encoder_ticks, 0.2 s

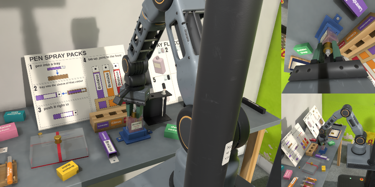R joints 10 26 118 0 35 46, 449 -73 106, 1 -1 -100, 83 55 0, 25. Torso joints 517. Base. Camera -219 390 586, 72 -53 -44, -58 -81 1
2167,2343,3395,2044,2447,2576,25,517,0,0,2048

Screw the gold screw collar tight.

2167,2355,3397,2048,2435,2926,0,516,0,0,2048
